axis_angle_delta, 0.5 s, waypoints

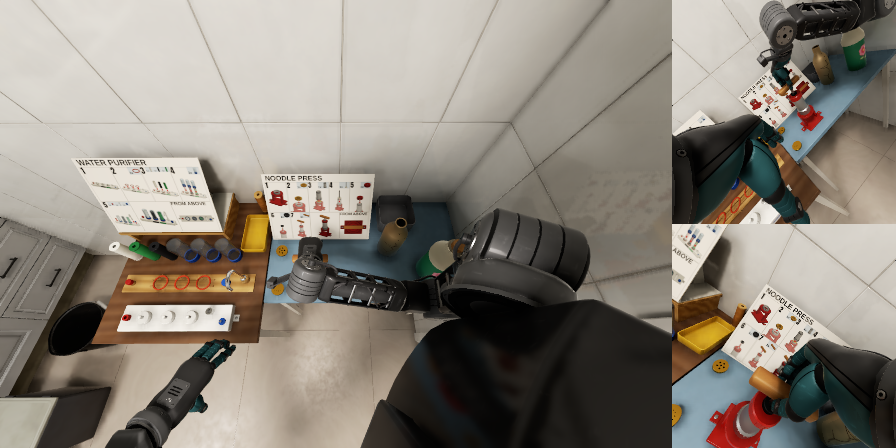R 374 -203 251, 3 -2 -100, 52 -85 4, 18, tips 15 29 124, 23 62 126, 7 61 124, -10 43 55. L 386 147 312, 1 0 -100, -24 97 0, 96, tips 15 12 123, 21 -106 124, 4 -106 125, -13 -107 122. Base. Head -60 63. Camera 192 -55 918, 23 -39 -89, -87 -50 0

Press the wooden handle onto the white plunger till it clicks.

right position: 0.0 0.0 0.2; gripper: 2.5; thumb: 0.0 -0.5 0.0; index: 0.0 0.5 0.0; middle: 0.0 0.4 0.0; ring: 0.0 0.0 0.0
left position: 0.0 0.0 0.0
base: 0.0 0.0 0.0
head: 0.1 0.0
